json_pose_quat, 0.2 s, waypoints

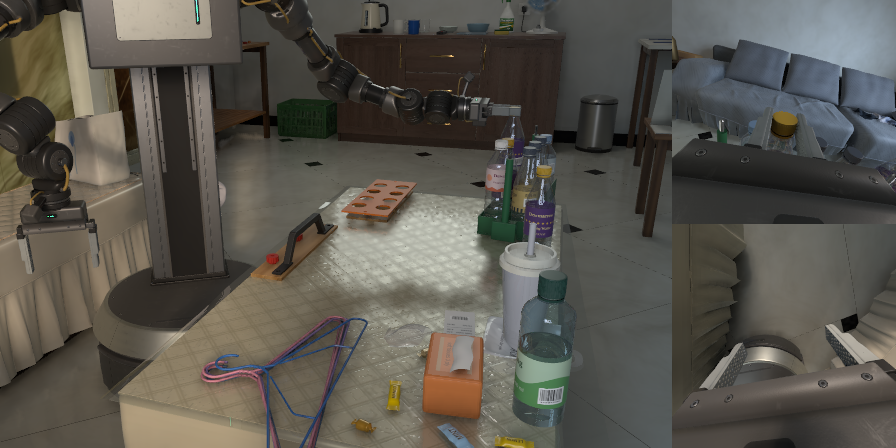R 474 -231 100, 0 0 -100, 0 -100 0, 110. L 178 895 295, 51 86 0, 86 -51 0, 30. Base. Camera 1704 27 584, -92 22 -34, 24 97 -1
{"right": {"position": [0.474, -0.231, 0.100], "rotation": [0.001, -1.000, 0.000, 0.000], "gripper": 0.110}, "left": {"position": [0.178, 0.895, 0.295], "rotation": [0.349, -0.614, -0.351, -0.614], "gripper": 0.030}, "base": [0.000, 0.000, 0.000]}

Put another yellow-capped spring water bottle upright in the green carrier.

{"left": {"position": [0.187, 0.893, 0.257], "gripper": 0.027}, "base": [0.000, 0.000, -0.001]}
